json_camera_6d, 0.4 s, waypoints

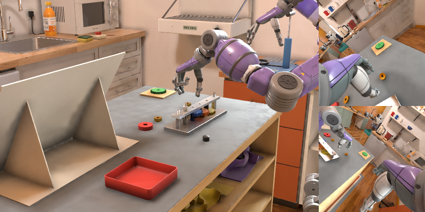R 404 -243 1624, 1 95 31, -94 -10 32, 96, tips 15 -12 123, 21 106 124, 4 106 125, -13 107 122. L 107 -51 1522, 1 95 30, 82 16 -54, 52, tips 15 -13 125, 24 -80 126, 6 -80 125, -10 -40 66. Base. Camera 489, -1 -95 -31
{"right": {"position": [0.404, -0.243, 1.624], "rotation": [-0.337, 0.293, -0.895, -0.942, -0.097, 0.323], "gripper": 0.096, "thumb": [0.015, -0.012, 0.123], "index": [0.021, 0.106, 0.124], "middle": [0.004, 0.106, 0.125], "ring": [-0.013, 0.107, 0.122]}, "left": {"position": [0.107, -0.051, 1.522], "rotation": [0.566, -0.256, 0.783, 0.824, 0.159, -0.544], "gripper": 0.052, "thumb": [0.015, -0.013, 0.125], "index": [0.024, -0.080, 0.126], "middle": [0.006, -0.080, 0.125], "ring": [-0.010, -0.040, 0.066]}, "base": [0.000, 0.000, 0.000]}

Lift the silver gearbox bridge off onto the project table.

{"right": {"position": [0.404, -0.243, 1.623], "rotation": [-0.336, 0.294, -0.895, -0.942, -0.097, 0.322], "gripper": 0.096, "thumb": [0.015, -0.012, 0.123], "index": [0.021, 0.106, 0.124], "middle": [0.004, 0.106, 0.125], "ring": [-0.013, 0.107, 0.122]}, "left": {"position": [0.125, -0.039, 1.394], "rotation": [0.571, -0.258, 0.779, 0.821, 0.167, -0.546], "gripper": 0.052, "thumb": [0.015, -0.013, 0.125], "index": [0.024, -0.080, 0.125], "middle": [0.006, -0.081, 0.125], "ring": [-0.010, -0.040, 0.066]}, "base": [0.000, 0.000, 0.000]}
